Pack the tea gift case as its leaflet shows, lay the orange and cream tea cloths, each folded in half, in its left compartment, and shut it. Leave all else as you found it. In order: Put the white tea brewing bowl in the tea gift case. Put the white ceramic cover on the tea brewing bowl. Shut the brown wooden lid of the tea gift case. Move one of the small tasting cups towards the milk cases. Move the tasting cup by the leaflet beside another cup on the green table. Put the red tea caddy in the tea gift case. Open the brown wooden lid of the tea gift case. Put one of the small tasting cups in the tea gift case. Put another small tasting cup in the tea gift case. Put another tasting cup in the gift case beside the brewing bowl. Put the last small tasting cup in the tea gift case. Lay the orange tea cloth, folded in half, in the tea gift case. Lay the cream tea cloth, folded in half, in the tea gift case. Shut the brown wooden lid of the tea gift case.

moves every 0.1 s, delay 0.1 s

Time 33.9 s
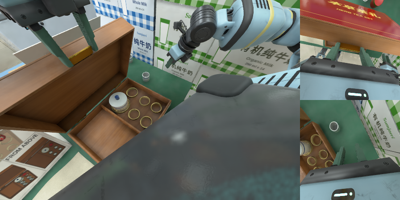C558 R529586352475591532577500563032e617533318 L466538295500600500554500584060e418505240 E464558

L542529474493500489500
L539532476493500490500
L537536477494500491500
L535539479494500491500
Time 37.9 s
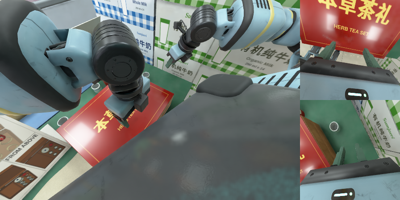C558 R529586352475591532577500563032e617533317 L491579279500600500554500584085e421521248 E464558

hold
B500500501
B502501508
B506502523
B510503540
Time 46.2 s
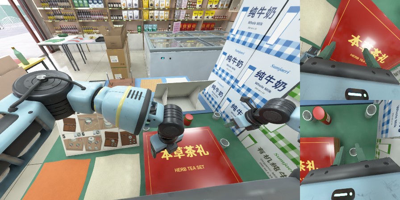C542 R609621325492593535595496532032e649557239 L518616288500600500589500545085e443541292 E494542

R475500505500488503500e495516510
R478500504500489502500e495513510
R477500505500489502500e494512513
R477498505501490502500e494510512
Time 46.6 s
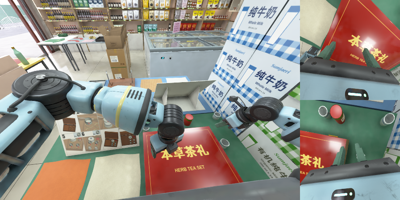C542 R596622327481593531586501551032e647566243 L518616288500600500589500545085e443541292 E494542

R478497505501490501500e494509512
R479497505501489501500e494507513
R480496505501490501500e495506512
R481496503501491501500e495505512
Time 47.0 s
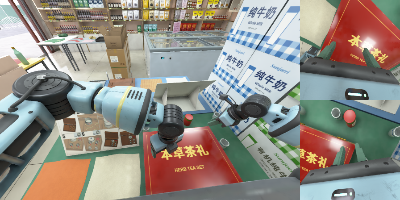C542 R586621329474592529577501564032e644570249 L518616288500600500589500545085e443541292 E494542

R483496503501491500500e495503511
R485496503501492500500e495502510
R488496503501494500500e496501508
R490498502501495500500e497501507
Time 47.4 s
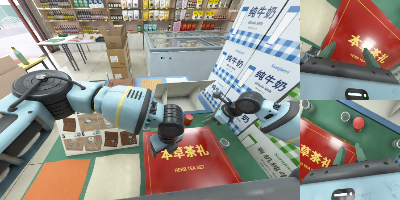C542 R578619331470592526567501574032e642572254 L518616288500600500589500545085e443541292 E494542

R492497502501496500500e498501505
R494499500500497500500e498501504
R497499500
hold
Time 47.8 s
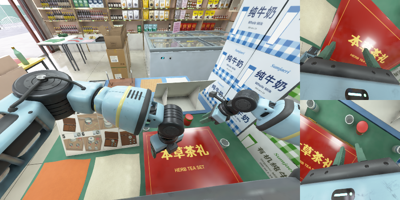C542 R575618331468591525562500578032e640572257 L518616288500600500589500545085e443541292 E494542

hold
R494508510498500497500
R486516520496500495538
R480523527494500492500
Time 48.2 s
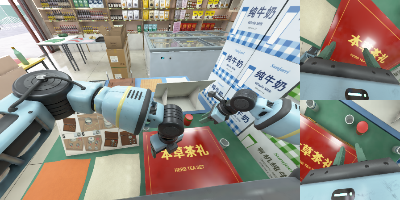C542 R574619333470592524562500578032e638574259 L518616288500600500589500545085e443541292 E494542

R478526530492501490500
R476526531492501490500
R476526532493500491500
R477528531493500490500
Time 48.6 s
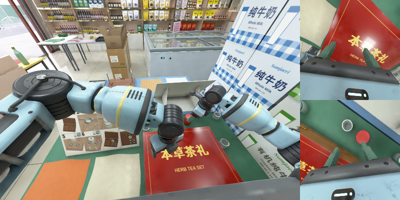C542 R564630345482598513562501578070e621584277 L518616288500600500589500545085e443541292 E494542

R479529529493500490500
R485528520493500491500
R493525510495500493500
R498514504
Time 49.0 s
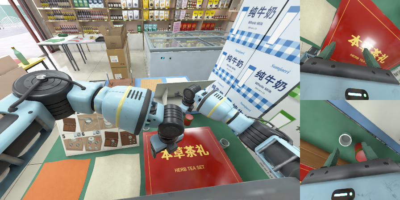C542 R554642356497600502562501579070e600586290 L518616288500600500589500545085e444541292 E494542

R500505501500501499500
hold
hold
R495500498
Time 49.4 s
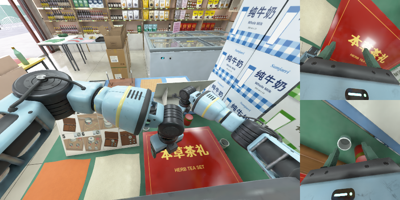C542 R554646357500600500562500578070e596587292 L518616288500600500589500545085e443541292 E494542

R491501496
R491506496
R494512497500500500494
R497518498
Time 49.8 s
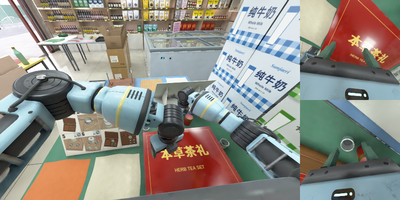C542 R551646356500600500562500578070e595588291 L518616288500600500589500545085e443541292 E494542

R499520500500500500494
R500516500
R500508500500500500494
hold
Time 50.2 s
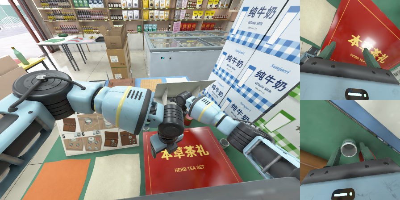C542 R550655355500600500562500578059e593591290 L518616288500600500589500545085e443541292 E494542

R500501500500500500494
R500500500
R500500500500500500494
hold
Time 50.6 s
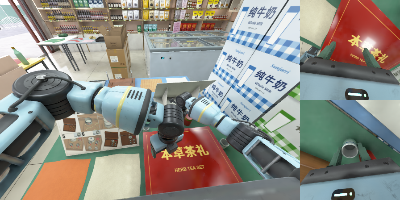C542 R550655355500600500562500578047e592591290 L518616288500600500589500545085e443541292 E494542

hold
hold
R500499500500500500494
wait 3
R501485500e507492503
R502470499
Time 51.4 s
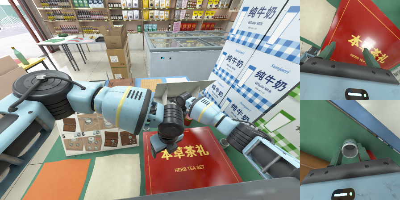C542 R550655355500600500562500578045e592591290 L518616288500600500589500545085e443541292 E494542

R509460497500501500500
R517458494500503500500
R529463492500504500500
R538474490499504500500
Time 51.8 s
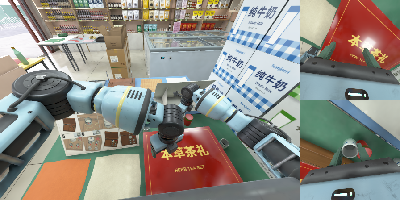C542 R554639354500600501564499577045e600585291 L518616288500600500589500545085e443541292 E494542

R545484489499504500500
R548492488500504500500
R548499488500504500500
R549503489500504500500
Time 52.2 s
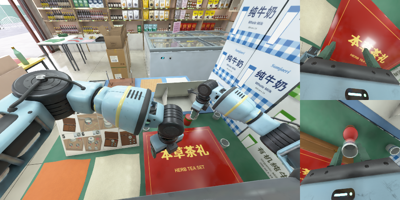C542 R576631349500600501569499572045e614581284 L518616288500600500589500545085e443541292 E494542

R548508490499504500500
R548511490500504500500
R547513490500504500500
R548513489500504500500e520491479
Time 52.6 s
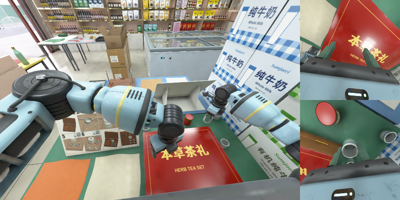C542 R595634345500600500573500568045e626579274 L518616288500600500589500545085e443541292 E494542

R548513487500504500500
R547513486500504500500
R546516486500504499500
R542517487500503499500
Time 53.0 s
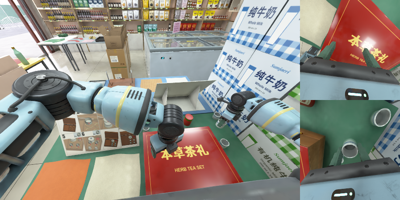C542 R618641340500600500578500563045e634576265 L518616288500600500589500545085e443541292 E494542

R531519490500503500500
R519518494500503500500
R508512498
hold
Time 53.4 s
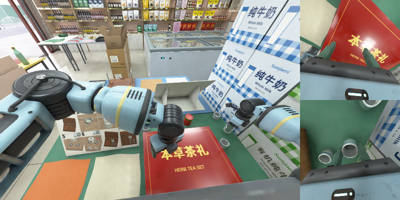C542 R630649336500600500580500560045e637576261 L518616288500600500589500545085e443541292 E494542

hold
hold
R500508500
R500515500
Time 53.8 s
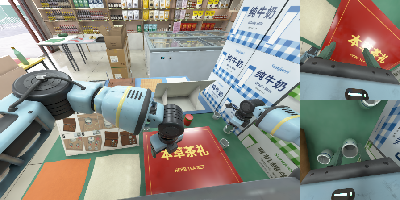C542 R631650336500600500580500560045e637577261 L518616288500600500589500545085e443541292 E494542

R500512500
R500504500
R500503500
R500504500
